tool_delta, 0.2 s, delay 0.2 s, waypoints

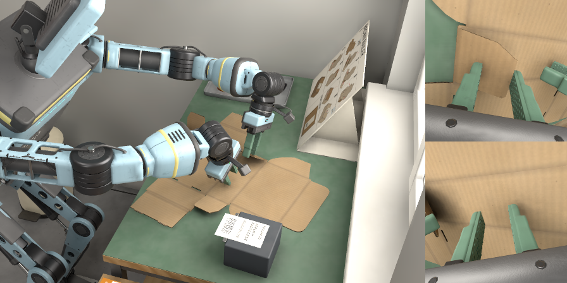R 67 1017 1135, 23 90 36, -47 43 -77, 30. L 127 1004 1226, -22 91 -35, -49 -41 -77, 34. Base. Camera 1046, 1 62 78, 100 -2 0

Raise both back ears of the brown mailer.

R500525468488501501531 L500499499499499500512 B500500500
